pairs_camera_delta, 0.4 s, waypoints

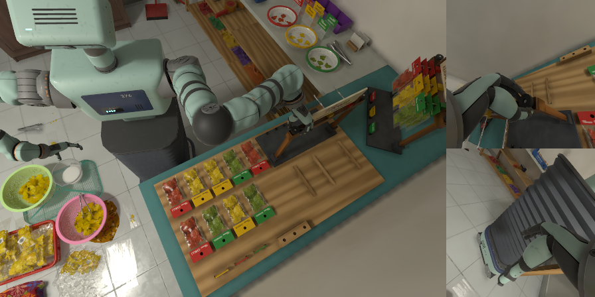R -736 22 1060, -4 42 91, 77 -56 29, 81, tips 13 -10 103, 18 89 104, 3 90 105. L 253 -69 771, -4 41 91, -88 -45 17, 27, tips 13 -20 104, 17 -60 105, 3 -59 105. Base. Camera 1749, 4 -41 -91

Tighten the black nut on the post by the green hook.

R: position x=+1 y=-1 z=+0 | L: position x=+2 y=+0 z=+1 rotation rx=-1.2 ry=+13.5 rz=+31.6 grip=-18 thumb thumb_x=+0 thumb_y=-9 thumb_z=-2 index index_x=+0 index_y=+6 index_z=-1 middle middle_x=+0 middle_y=+3 middle_z=+0
